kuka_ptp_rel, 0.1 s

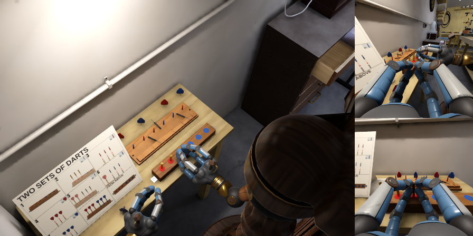R joints 8 -10 -50 56 46 60 96, 504 35 82, 100 5 5, 7 -69 -72, 17, tips 0 -17 179, 17 0 179, 0 19 180, -17 0 179. L joints -44 -13 66 62 101 -93 13, 445 247 110, 43 -90 -2, -63 -31 71, 13, tips 0 16 179, 16 0 179, 0 -17 179, -16 0 179. Torso joints 712. Base. Camera 46 575 1431, 37 -40 -84, -70 -71 3

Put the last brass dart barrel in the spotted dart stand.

R: PTP_REL {A1 -3.56, A2 0.75, A3 1.66, A4 -0.13, A5 2.19, A6 0.78, A7 -0.72}
R: GRIP(17.0)
L: PTP_REL {A1 -0.10, A2 0.05, A3 0.13, A4 -0.10, A5 -0.06, A6 -0.02, A7 -0.05}
